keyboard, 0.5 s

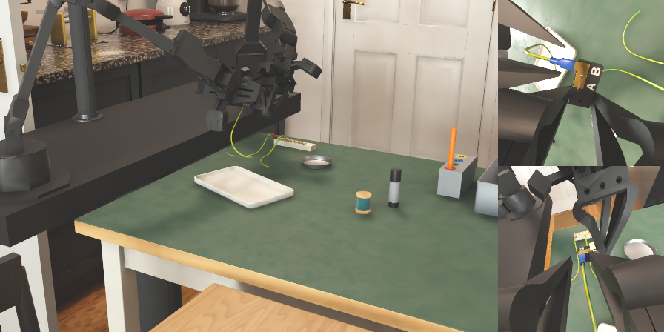R 0 388 1583, 43 57 70, 86 -2 -51, 22. L 47 407 1593, -22 86 -46, 45 51 74, 24. Camera 540, 0 33 95, 100 1 0

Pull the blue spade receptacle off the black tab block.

R> d5 f8 w3 k1 L> x10
